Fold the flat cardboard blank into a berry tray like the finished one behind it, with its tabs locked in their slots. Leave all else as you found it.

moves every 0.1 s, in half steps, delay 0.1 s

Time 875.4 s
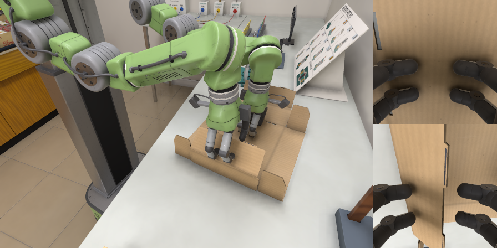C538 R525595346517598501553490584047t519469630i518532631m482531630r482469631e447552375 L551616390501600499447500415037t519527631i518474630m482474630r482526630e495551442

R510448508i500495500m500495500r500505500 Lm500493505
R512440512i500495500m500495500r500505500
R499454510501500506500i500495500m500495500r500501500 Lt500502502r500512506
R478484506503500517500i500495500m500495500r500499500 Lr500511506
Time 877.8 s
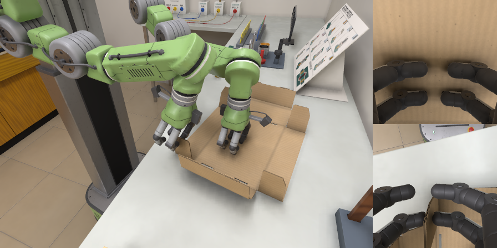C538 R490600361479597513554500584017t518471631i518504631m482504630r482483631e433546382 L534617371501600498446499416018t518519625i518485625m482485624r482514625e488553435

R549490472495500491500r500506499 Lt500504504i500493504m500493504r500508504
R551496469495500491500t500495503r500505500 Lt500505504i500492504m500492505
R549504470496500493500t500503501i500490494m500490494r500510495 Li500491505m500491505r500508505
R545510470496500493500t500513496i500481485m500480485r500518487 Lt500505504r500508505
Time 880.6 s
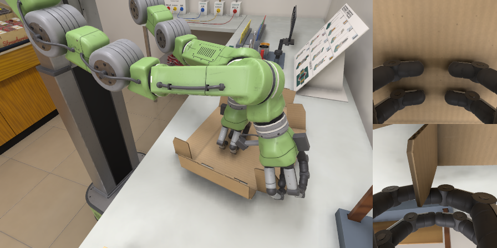C538 R555599320540588474554501584000t518478632i518494624m482507630r482494630e460548369 L534617372501600498447499415024t518521627i518481627m482482626r482520626e488552435

R452494532507500512500t500508499
R448502534507500512500t500506500m500499500
R446508535507500512500t500506500m500502500r500501500
R446514535507500512500t500503498i500499500m500500499r500501498
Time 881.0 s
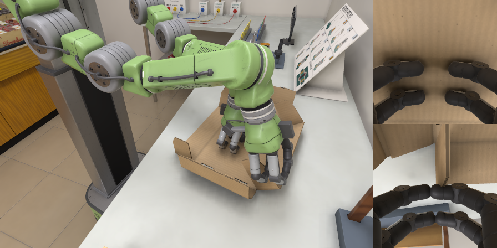C538 R546596326534591478554500584000t518490631i518503629m482508630r482493631e455550371 L534617372501600498447499415024t518521627i518481627m482482626r482520626e488552435

R452522532506500510500i500497499m500498498r500502498
R454528528506500510500r500503498
R462532523m500497499
R473530517503500505500
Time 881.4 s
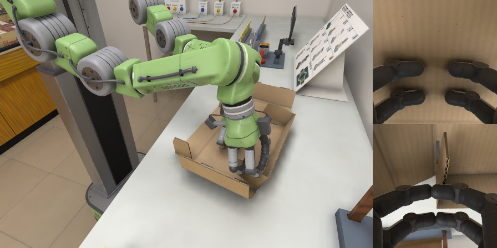C538 R536598332528594482554500584000t518491631i518503629m482507629r482494630e449554374 L534617372501600498447499415024t518521627i518481627m482482626r482520626e488552435

R482526513i500498500
R486522508
R491518505
hold
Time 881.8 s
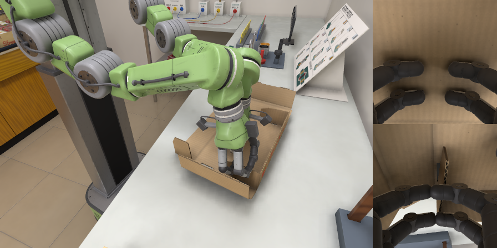C538 R531602335527595483554499584000t518491631i518503628m482507630r482494630e446557376 L534617372501600498447499415024t518521627i518481627m482482626r482520626e488552435

R498516501i500499500
R500516500499500503500i500500501
Rt500502499
R500512500
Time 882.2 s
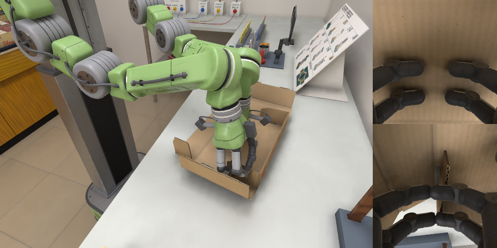C538 R531602336527595484554499584000t518491631i518503628m482507630r482494630e445557376 L534617372501600498447499415024t518521627i518481627m482481626r482520626e488552435

R500490500t500500499i500502502m500500499r500500499
R502456499t500494500i500510503m500506501r500493501
R498438501500500500500t500489500i500517502m500512501r500487501
R490444506502500499500t500489501i500517502m500512501r500487501
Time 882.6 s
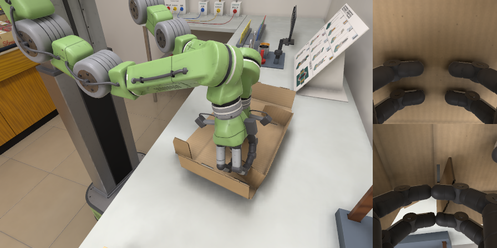C538 R531599336526595484554500584000t518489630i518505629m482508630r482493630e446556376 L534617372501600498447499415024t518521627i518481627m482481626r482520626e488552435

R450460526505500497500t500493500i500511500
R404472549507500496500t500498500i500504500
R374484563507500496500
R371492565510500496500
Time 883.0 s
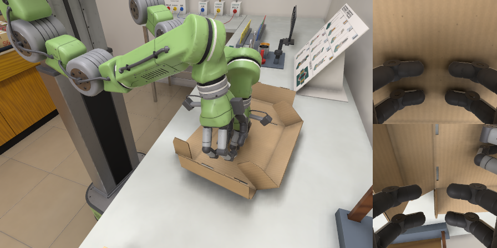C538 R521589341528595486554496584026t518479631i518521630m482520631r482480631e438557379 L534617372501600498447499415024t518521627i518481627m482481626r482520627e488552435

R376506562510500496500t500501500i500499500
R382520560508500498500
R405530548508500498500
R438538533509500499500
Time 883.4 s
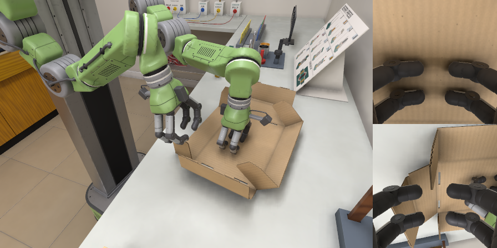C538 R495589354532594491554490584024t518480631i518520630m482520631r482480631e413564390 L534617372501600498447499415024t518521627i518481627m482481626r482520627e488552435

R475550520e457502522 Le499510503
R498562515
R508564514
R509554511
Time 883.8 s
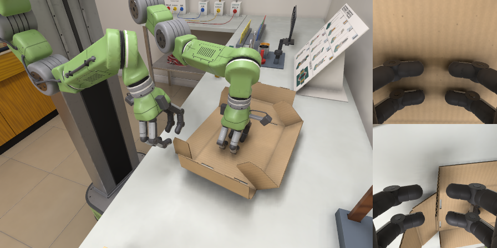C538 R487599359533594494554486583024t518480631i518520630m482520631r482480631e402566395 L534617372501600498447499415025t518521627i518481627m482481626r482520627e488552435

R505536509
hold
hold
hold
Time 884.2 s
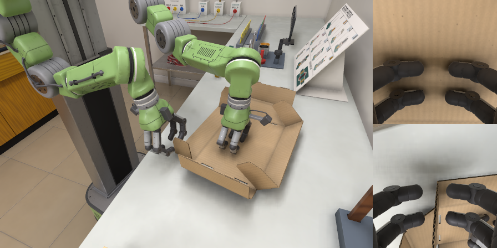C538 R488607361533594495554486583024t518480631i518520630m482520631r482480631e400568396 L534617372501600498447499415025t518521627i518481627m482481626r482520627e488552435

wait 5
R499500503t500504500i500496500m500496500r500504500
Rt500505500i500495500m500495500r500505500
Rm500495500r500505500
Rt500503500i500495500m500495500r500505500
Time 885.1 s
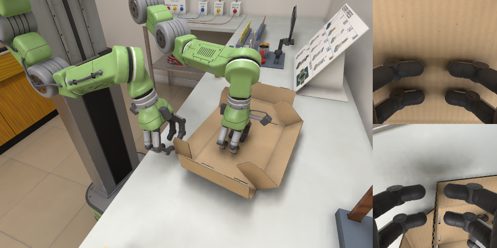C538 R487606362533594495554486583017t518484631i518517630m482517631r482483631e400568396 L534617372501600498447499415025t518521627i518481627m482481626r482520627e488552435

Rt500503500i500495500m500495500r500505500
Ri500495500m500495500r500505500
Rt500503500i500495500m500495500r500505500
Rt500504500i500495500m500495500r500505500
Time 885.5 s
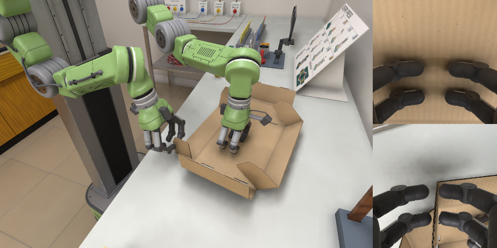C538 R487606361533594495554486583008t518487631i518511630m482511631r482489631e400568396 L534617372501600498447499415025t518521627i518481627m482481626r482520627e488552435

Rt500504500i500495500m500495500r500505500
R503500501t500504500i500495500m500495500r500505500
R509494499497498507500t500504500m500500499r500500499
R520486497495498515500t501505500m500500499r500500499
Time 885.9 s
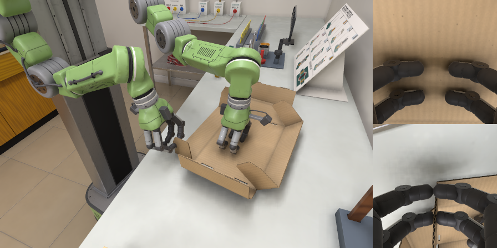C538 R487606362533594494554486583000t518491631i518506631m482508632r482492632e400568396 L534617372501600498447499415025t518521627i518481627m482481626r482520627e488552435

R532478495498498524500t501501498i500497498m500496497r500505497
R540476489504498530500m500495498
R548476482510498536500t500501498i500496498m500494498r500506498
R552480478515498540500
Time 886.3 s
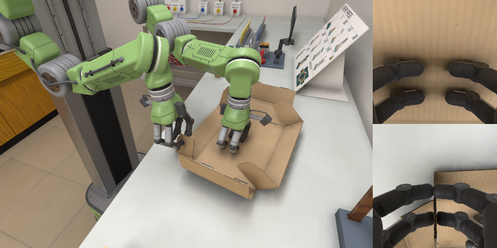C538 R493602360516599495554496584000t519492630i518505630m482508631r482492631e413564391 L534617372501600498447499415025t518521627i518481627m482481626r482520627e488552435

R554488474519500542500
R554498469521500541500
R550506467521500539500i500498500
R544514468521500534500t500508496i500491496m500487492r500512493
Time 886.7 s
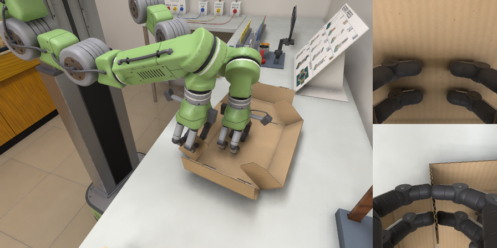C538 R502600356486599509554500584000t519491630i518503628m482508632r482493631e438551380 L534617372501600498447499415029t518523628i518478628m482479627r482522627e488552434

R537524473519500531500t500513492i500485491m500479485r500520486e596444450
R529530478516500526500t500516490i500482490m500476482r500523483e583456456
R516530488509500515500i500482490
Rt500515491r500523482
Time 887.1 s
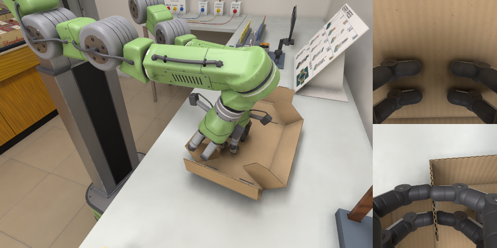C538 R509600351466592521554500584000t519491629i518503625m482507632r482493632e459536370 L534617372501600498447499415029t518523628i518478628m482478627r482522627e488552434

R499524498
hold
hold
R503522498500498500500 L495534508e498500504
